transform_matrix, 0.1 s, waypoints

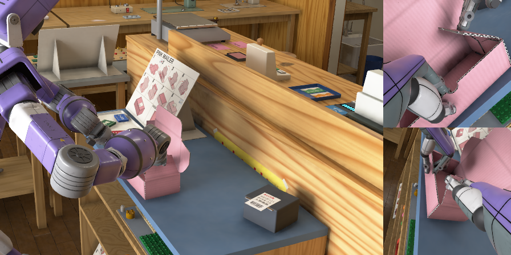R 428 -228 883, 1 3 -100, 44 90 3, 31, tips 56 104 74, 27 145 95, 4 153 103, -17 145 98. L 426 -36 843, 14 -2 -99, -97 19 -14, 0, tips 15 -39 124, 21 -52 126, 5 -49 124, -13 -46 121. Base. Camera -124 -1613 1670, 41 83 -37, 90 -43 3
right matrix: -0.898 0.440 0.011 0.428 0.440 0.897 0.028 -0.228 0.002 0.030 -1.000 0.883; gripper: 0.031; thumb: 0.056 0.104 0.074; index: 0.027 0.145 0.095; middle: 0.004 0.153 0.103; ring: -0.017 0.145 0.098
left matrix: -0.188 -0.972 0.140 0.426 -0.982 0.186 -0.022 -0.036 -0.004 -0.142 -0.990 0.843; gripper: 0.000; thumb: 0.015 -0.039 0.124; index: 0.021 -0.052 0.126; middle: 0.005 -0.049 0.124; ring: -0.013 -0.046 0.121
base: 0.000 0.000 0.000

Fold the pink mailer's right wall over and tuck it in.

right matrix: -0.899 0.437 -0.025 0.427 0.437 0.898 -0.048 -0.206 0.001 -0.054 -0.999 0.881; gripper: 0.029; index: 0.027 0.144 0.097; middle: 0.004 0.150 0.105; ring: -0.017 0.144 0.099
left matrix: -0.190 -0.973 0.130 0.426 -0.982 0.189 -0.022 -0.036 -0.003 -0.132 -0.991 0.843; thumb: 0.016 -0.073 0.104; index: 0.019 -0.026 0.112; middle: 0.005 -0.041 0.119; ring: -0.012 -0.044 0.119
